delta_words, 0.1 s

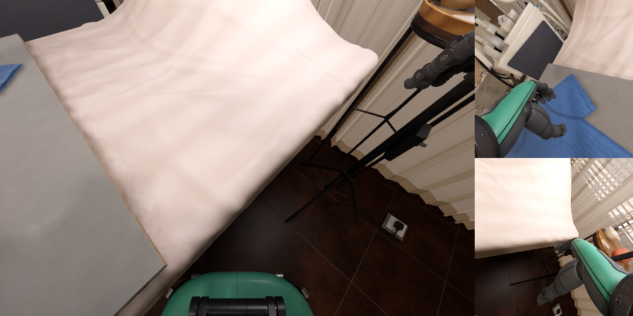R 237 122 135, 0 100 0, 0 0 100, 96, tips 15 -12 123, 21 106 124, 4 106 125, -13 107 122, -28 104 102. L -543 97 231, -12 99 -1, 29 2 -96, 62, tips 15 -10 124, 21 -86 125, 4 -87 125, -12 -88 122, -28 -89 109. Base. Head 0 30. Camera 994, 0 85 52, 100 0 0

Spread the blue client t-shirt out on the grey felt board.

R right 0 L left 46 down 6 away 8 ccw 1 tipleft 1 close 7t500496500i500502500m500501500r500504500l500502500 B500500500
